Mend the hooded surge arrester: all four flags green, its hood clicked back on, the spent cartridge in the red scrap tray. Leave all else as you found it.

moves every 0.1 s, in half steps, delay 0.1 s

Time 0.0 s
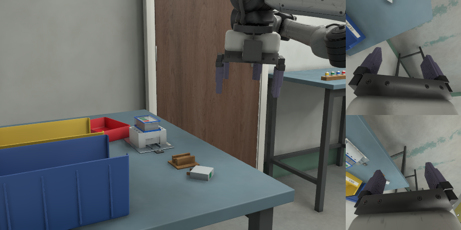C514 R551543535494599491597508521094e601503606 L533533419496600506599505486094e596499363

hold
R489502497500506500500 L505500492499500506500
R472504493498514501500 L516500481497500511500
R448508488495528503500 L531498462495498519500
R420512481494542506500 L545498444491498531500
R405514479491550505500 L553498434490500537500
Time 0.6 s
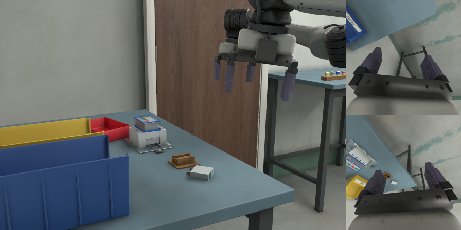C514 R540545532490599489599510501094e592506604 L540532412480598502597520486094e604499352

R399516477490554506500 L554498436491500536500
R399516477490554506500 L544498449493498528500
R399514477488554507500 L529500468495498519500
R398514479487554506500 L513500483497500511500e527498479
R398514479485552507500
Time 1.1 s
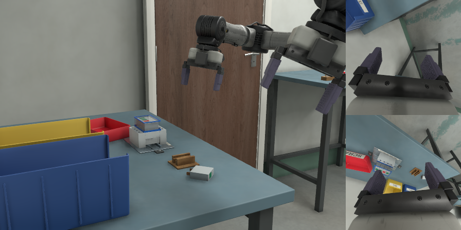C514 R516548527480597487589512456094e577515598 L549532400458591497590541485094e617500338

R398514479484552505500 L502500499
R399514477484552505500
R402514478483550506500e448528454 L500500500
R406512480482548504500
R422508484486538504500
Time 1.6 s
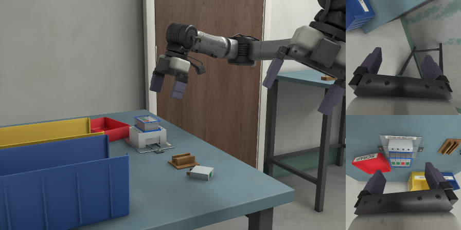C514 R487553521469594484555503416094e559526584 L550532400458591496590541485094e619499337

R448506488490526504500
R472502493493514504500
R490500499497506502500
hold
hold
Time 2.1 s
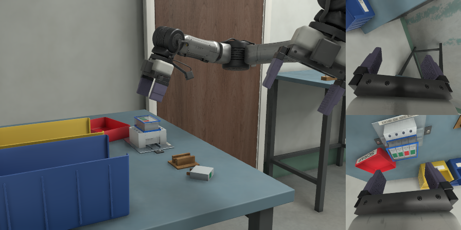C514 R479554519466592483543500410094e555529580 L550532400458591496590541485094e619499337

R500502500
R498514497
R494528494
R488544488
R487556487
R492552491
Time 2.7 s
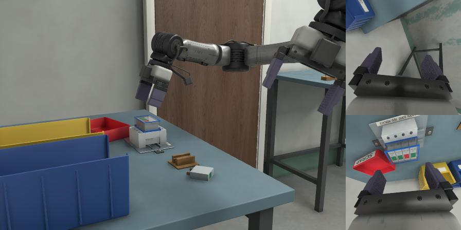C514 R477561517465592483543500410094e554532578 L550532400458591496590541485094e619499337

R496544498
R500536500
R500534500
R500528500
R500524500
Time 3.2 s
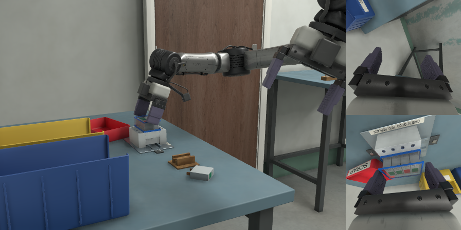C514 R477571517465592483543500410094e555535577 L550532400458591496590541485094e619499337

R500514500
hold
hold
R500498500500500500460
R500500500500500500460
R500500500500500500460
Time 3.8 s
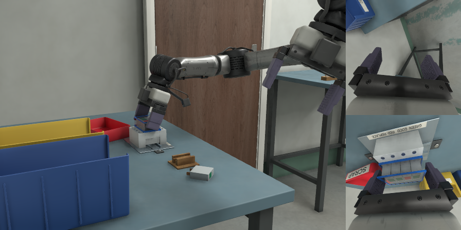C514 R477574516465592483543500410094e555536577 L550532400458591496590541485094e619499337

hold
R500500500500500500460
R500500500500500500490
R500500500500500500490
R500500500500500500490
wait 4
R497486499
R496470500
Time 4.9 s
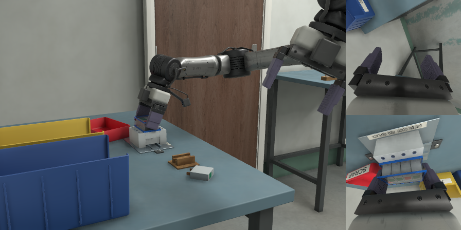C514 R477575517465592483543500410080e555535577 L550532400458591496590541485094e619499337

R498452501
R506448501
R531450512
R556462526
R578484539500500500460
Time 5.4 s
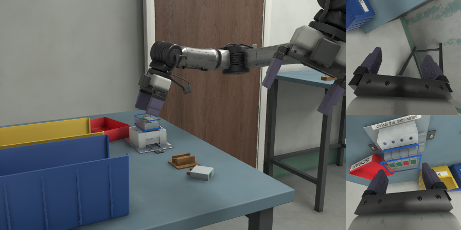C514 R481562518465592483543500410074e558530582 L550532400458591496590541485094e619499337

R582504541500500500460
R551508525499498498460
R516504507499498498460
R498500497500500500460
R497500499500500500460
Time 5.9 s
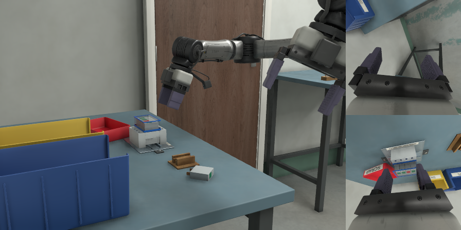C514 R494562525465592483544500410054e567524591 L550532400458591497590541485094e619499337

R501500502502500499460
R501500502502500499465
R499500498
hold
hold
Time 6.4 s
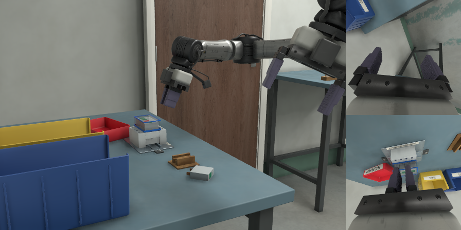C514 R493562525465592484544500410009e566525590 L550532400458591496590541485094e619499337

R501500502
R493500497500500500540
R479500489500500500540
R465500482500500500540
R459500479500500500540
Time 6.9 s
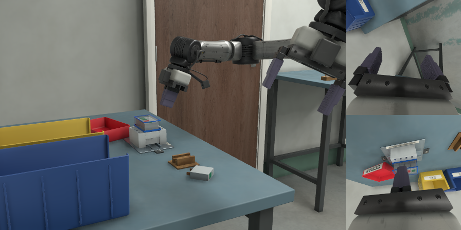C514 R490562523465592484544500410000e563527587 L550532400458591496590541485094e619499337

R456500478500500500540
R453498477500500500540
R457500480500500500540
R463500483498500501540
R477500489500500500540
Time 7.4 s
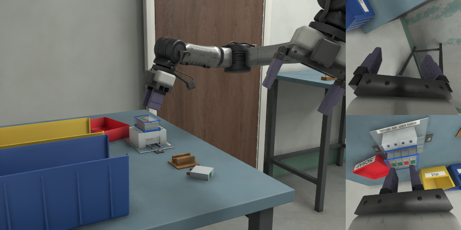C514 R480562518466593483544500410035e556532579 L550532400458591496590541485094e619499337

R490500495501500502540
R497510499501500502540
R500528500500500500533
R502540499
R502544499
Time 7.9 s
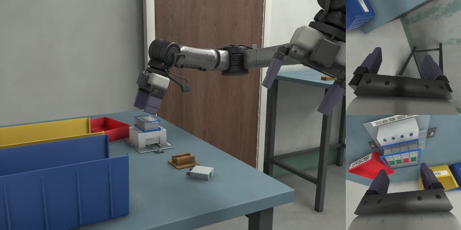C514 R476564516466592483544500410080e554534577 L550532400458591496590541485094e619499337

R500540500
R500532500
R501522502
hold
hold
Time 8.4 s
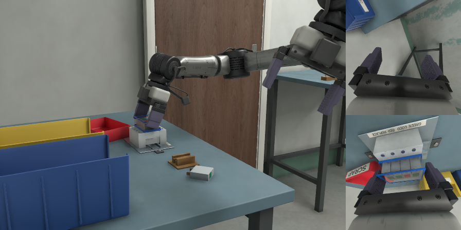C514 R476574516466592483544500410094e555536577 L550532400458591496590541485094e619499337

R500500500
R500500500500500500460
R500500500500500500460
R500500500500500500460
hold
R500500500500500500460
R500500500500500500460
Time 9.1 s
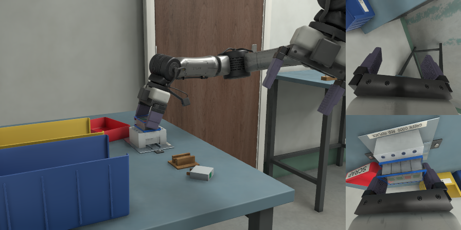C514 R476574517466592483544500410081e555536577 L550532400458591496590541485094e619499337

R500500500500500500490
R500500500500500500490
R500500500500500500490
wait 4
R497486499
R496470500
R497454499
R506446501
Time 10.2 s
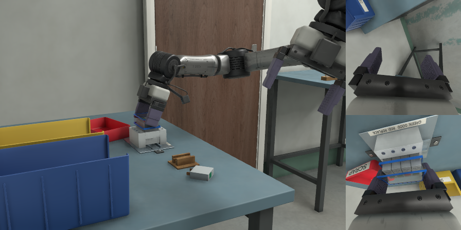C514 R476570517466592483544500410080e554535577 L550532400458591496590541485094e619499337

R529450513
R556462526
R579484541
R588508544
R580534538
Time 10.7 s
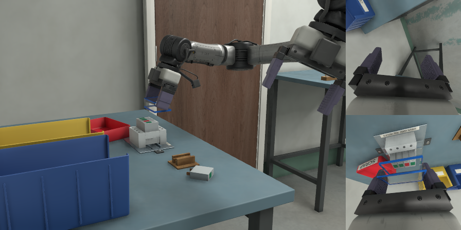C514 R487560522465592484544501410080e561529585 L550532400458591497590541485094e619499337

R560558529
R533576515
R512582504
R502576499
R500566500
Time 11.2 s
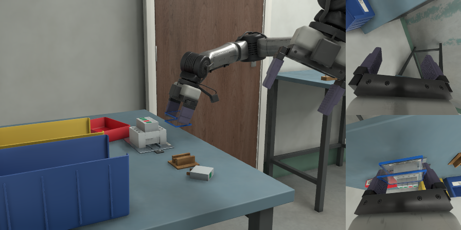C514 R500578528466592483544500410080e571524594 L550532400458591496590541485094e619499337

R501546502
R501528502
hold
hold
R499502498500500500514
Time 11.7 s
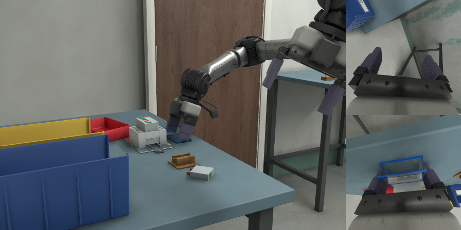C514 R500587528466592483544500410080e571526593 L550532400458591496590541485094e619499337

hold
hold
hold
hold
hold
R501496502
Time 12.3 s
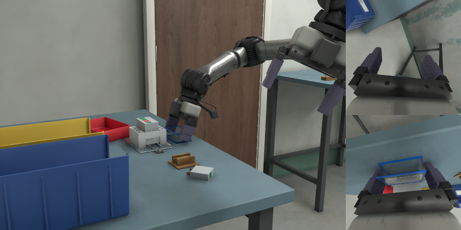C514 R500587528465592483544500410094e571526593 L550532400458591496590541485094e619499337

R500482500
R498462501
R496434498500496500500
R495416496500488496500
R485420488499466491500
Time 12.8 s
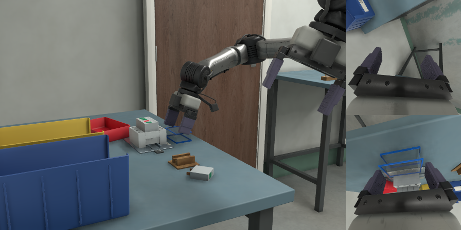C514 R500579528466592483545500411094e571524594 L550532400458591496590541485094e619499337

R477436481498446489500
R471458476494434490500
R471476476489432490500e461522468
R473488475487432494500
R472492477483432499463
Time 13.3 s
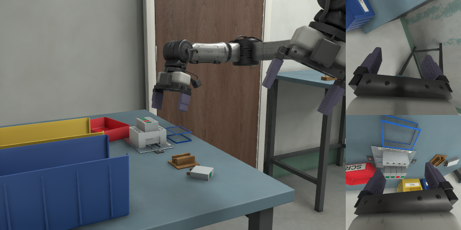C514 R494564523486593467581491442094e565527589 L550532400458591496590541485094e619499337

R472496477478434499500
R472496477475436501500
R471496476473436505500
R472496477470438509500
R475496478469444510500
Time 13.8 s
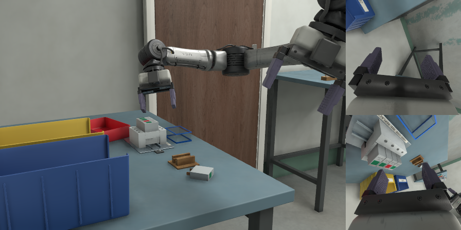C514 R486562517513584448599486502077e553534576 L550532400458591496590541485094e619499337

R476494480469450510500
R482496485475464509500
R488498491483478506500
R495500496492490502500
hold
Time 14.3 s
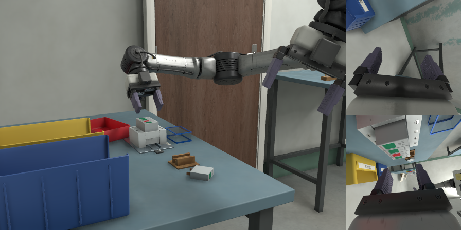C514 R481561512530571436591499542057e545538563 L550532400458591496590541485094e619499337

hold
R500512500
R501522502
R501528502
R500528500
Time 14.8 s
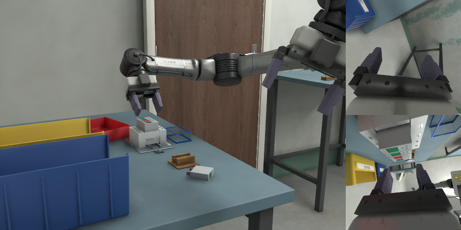C514 R481563512531571436590500543057e545539563 L550532400458591496590541485094e619499337

R500524500
R500518500
hold
hold
R500500500
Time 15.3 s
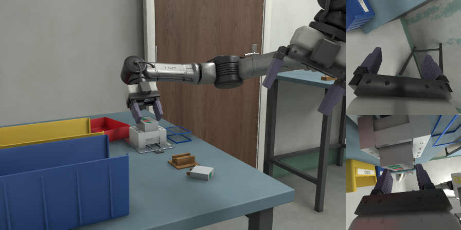C514 R481569512531571436590500543057e545541562 L550532400458591496590541485094e619499337

hold
R500500500500500500460
R500500500500500500460
R500500500500500500460
hold
R500500500500500500460
R500500500500500500460
R500500500500500500490
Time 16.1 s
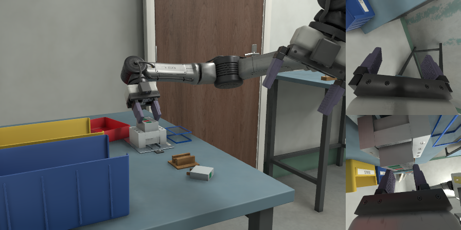C514 R481569512531571436590500543044e545541562 L550532400458591496590541485094e619499337

R500500500500500500490
R500498500500500500490
R497490502
R494478501
R495462503
R497442502
R498428501
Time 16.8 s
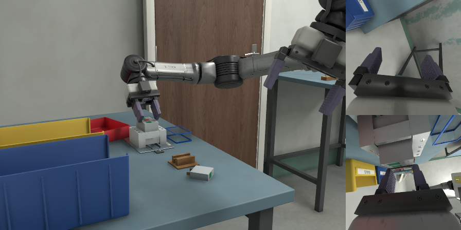C514 R481567512531571437590499543044e545540562 L550532400458591496590541485094e619499337

R498434501504498502500
R479446515518496515500
R452462529535492530500
R436482537545490538500
R430504543551488541500
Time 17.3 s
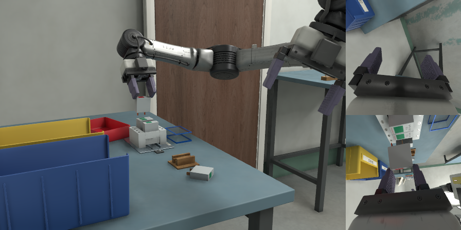C514 R474550516521584451588505548044e540529558 L550532400458591496590541485094e619499337

R431520545553488540500
R430528546555486539500
R428542547556486538500
R428554547555486536500
R433570544553486533500
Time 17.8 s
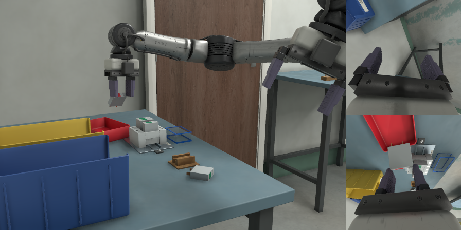C514 R455557529491600499579508561044e536525550 L550532400458591496590541485094e619499337

R441576538550488528500
R457562526539490521500
R473540517525494513500
R486522511511496507500
hold
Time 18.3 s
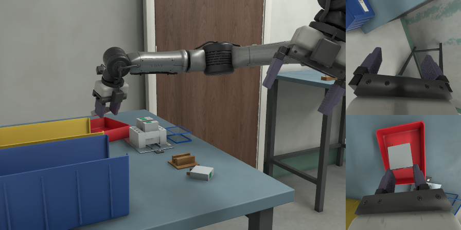C514 R443571536472591529572500569044e535529545 L550532400458591496590541485094e619499337

hold
hold
R501518497
R502536499
R503550498
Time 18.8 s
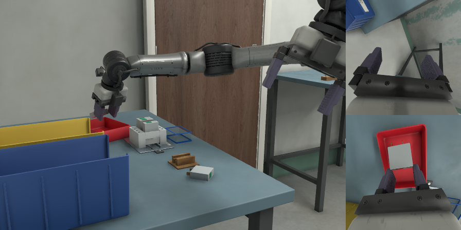C514 R443574537471591530572500570044e535531545 L550532400458591496590541485094e619499337

R503552498
R502542499
R500526500500500500511
R500512500
hold
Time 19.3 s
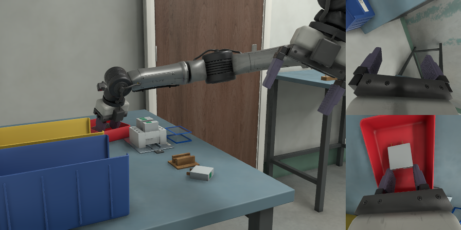C514 R443585536471591530572500570044e535535543 L550532400458591496590541485094e619499337

hold
hold
hold
R500478500
R500454500
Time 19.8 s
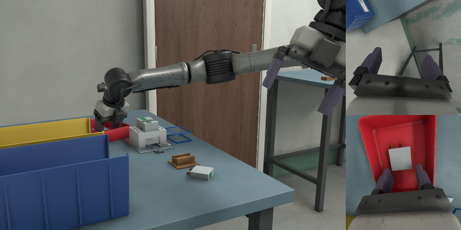C514 R443585536471591530572500570055e535535543 L550532400458591496590541485094e619499337

R500424500
R505406492
R527416467499496498500
R550444441497492495500
R566470424498490492500
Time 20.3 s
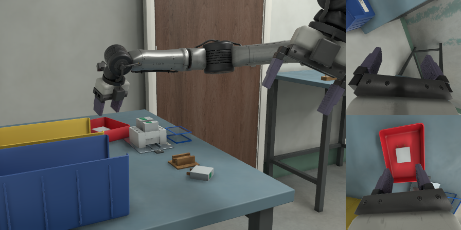C514 R445566533471591530571500571055e536527548 L549532400458591497590541485094e619499337

R572488415496488490507
R575498412495486491500
R574502414496488493500
R574504414496488493500
R573504413495486491500
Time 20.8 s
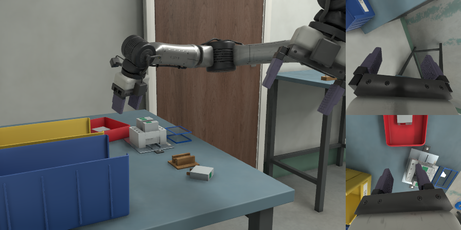C514 R466561509473594523562498579061e538528554 L550532400458591497590541485094e619499337

R575502412495486491500
R573502413495488491500
R573502413495488491500
R575502412496486493500
R576504413496486493500
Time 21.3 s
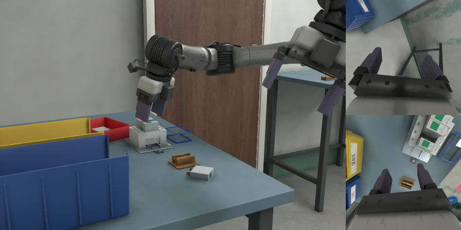C514 R484561488477596516553498585062e537530550 L550532400458591496590541485094e619499337

R574506414494488494500e486500459
R572512415494488494500e488496461
R569520418495488496500e489508455
R563540426497492495500
R552554440498494497500
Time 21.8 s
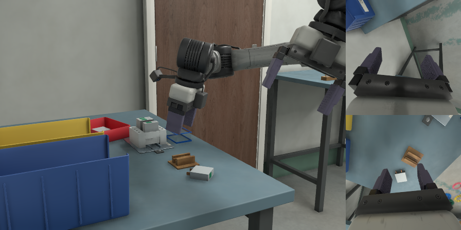C514 R505565463480597509541500591062e533533536 L550532400458591496590541485094e619499337

R536552459
R520538479
R506520491
hold
hold
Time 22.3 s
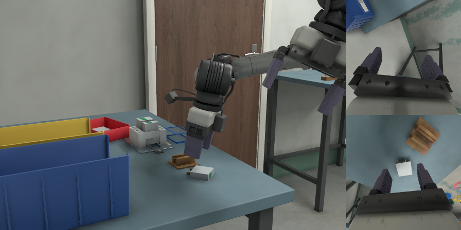C514 R512575455481598509540500592062e533537532 L550532400458591496590541485094e619499337

hold
R500518500
R500538500500498500500
R502550499
R502550499
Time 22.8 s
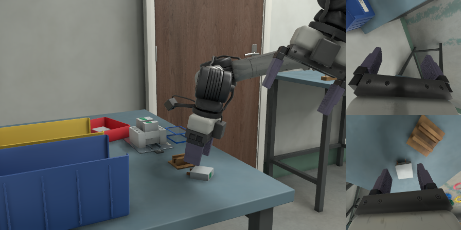C514 R512581455481598508539500592062e534540532 L550532400458591496590541485094e619499337

R500542500
R500532500
R500516500
hold
hold
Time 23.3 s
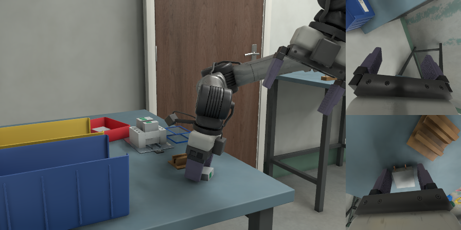C514 R512588455481598508539500592062e535543532 L550532400458591496590541485094e619499337

R500500500500500500460
R500500500500500500460
R500500500500500500460
R500500500500500500460
R500500500500500500460
R500500500500500500490
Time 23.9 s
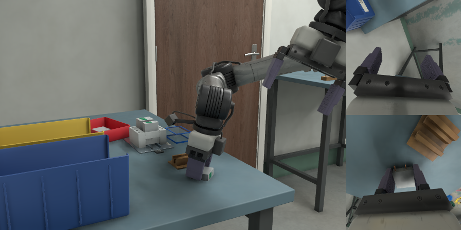C514 R512588455481598508539500592044e535543532 L550532400458591496590541485094e619499337

R500500500500500500490
R500500500500500500490
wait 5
R500482500 L496502505506498501466
R500462500 L492506510514496503500
R500432500499500498500 L483510518525492506500
R501410497495500496500 L476514526536490509500
R502410485477506486500 L472516531543488509500
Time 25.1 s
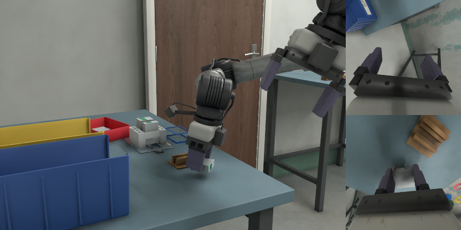C514 R512580455481598508539500592044e534540532 L548533402456590504589544492089e618503337

R508422471459514476500 L471518532547488508500
R511444465450518468500 L472518534548488506500
R513464464445520464500 L472518534548488506500e499550498
R512478462444520459500 L470516535550490505500
R512482462446518458500 L471516532549490503500
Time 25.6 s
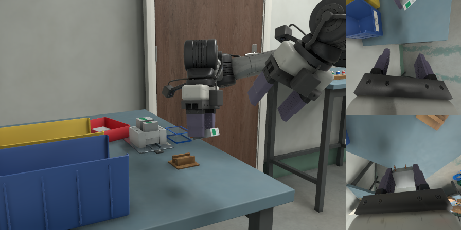C514 R514562448502596473552522582044e534539537 L540538411448578535585547522060e618517335

R510484463449516456500 L471516532548490501500
R510486466450514453500 L472516531548492501500
R511488465451512455500 L476512529543494502500
R512488469455512457500 L480510524535496500500
R507490477467508466500 L486508516525498499500
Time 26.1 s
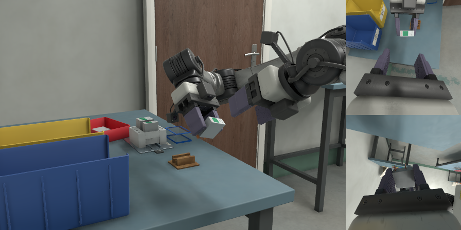C514 R517558438530565430574529560044e539552540 L532542420443556561582532547060e618533338

R503494486479504478500 L491504508516498499500
R500496493488502488500
R501500497
hold
hold
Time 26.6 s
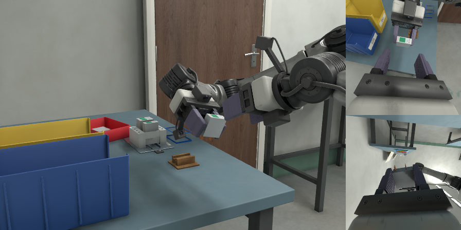C514 R518556434537545419582525551044e542559539 L530543422443548567582525552060e617538339

B500499499
B500492493
B500479482
B500464470
B501452460
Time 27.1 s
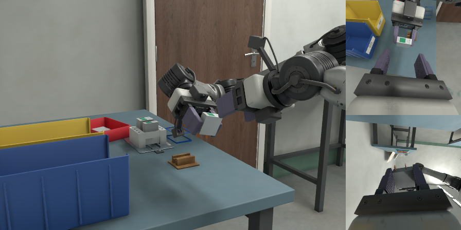C514 R516556443534545417584525548044e542559545 L527543430445548569584525549060e613538343

B503444453
L498500504 B505441451
B507444452
B508451458
B507461466
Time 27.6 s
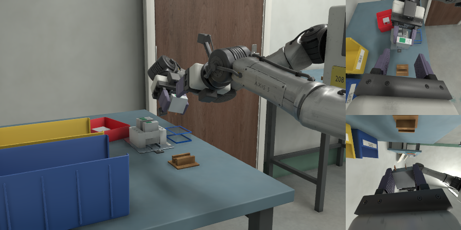C514 R497556502518545413591525532044e544559597 L506543487459547578591525532060e573538386

B506474477
B503489490
hold
hold
hold
